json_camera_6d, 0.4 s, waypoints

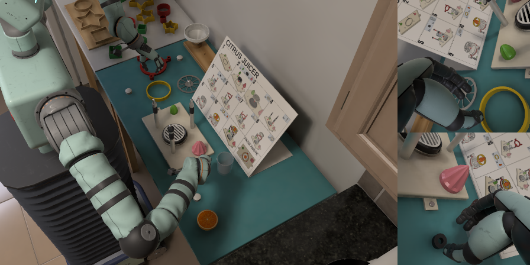R 12 137 1321, 0 59 81, 35 -76 55, 31, tips 13 17 104, 18 61 106, 3 61 105. L -181 -243 1503, 0 59 80, -98 -16 12, 28, tips 13 -19 104, 18 -59 105, 3 -59 105. Base. Camera 1999, -1 -59 -81
{"right": {"position": [0.012, 0.137, 1.321], "rotation": [-0.935, -0.284, 0.211, 0.354, -0.756, 0.551], "gripper": 0.031, "thumb": [0.013, 0.017, 0.104], "index": [0.018, 0.061, 0.106], "middle": [0.003, 0.061, 0.105]}, "left": {"position": [-0.181, -0.243, 1.503], "rotation": [-0.196, 0.789, -0.582, -0.981, -0.156, 0.118], "gripper": 0.028, "thumb": [0.013, -0.019, 0.104], "index": [0.018, -0.059, 0.105], "middle": [0.003, -0.059, 0.105]}, "base": [0.000, 0.000, 0.000]}

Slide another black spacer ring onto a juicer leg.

{"right": {"position": [0.012, 0.160, 1.354], "rotation": [-0.935, -0.281, 0.216, 0.354, -0.760, 0.545], "gripper": 0.032, "thumb": [0.013, 0.017, 0.104], "index": [0.018, 0.061, 0.105], "middle": [0.003, 0.062, 0.105]}, "left": {"position": [-0.181, -0.243, 1.503], "rotation": [-0.196, 0.789, -0.582, -0.981, -0.156, 0.118], "gripper": 0.028, "thumb": [0.013, -0.019, 0.104], "index": [0.018, -0.060, 0.105], "middle": [0.003, -0.059, 0.105]}, "base": [0.000, 0.000, 0.000]}
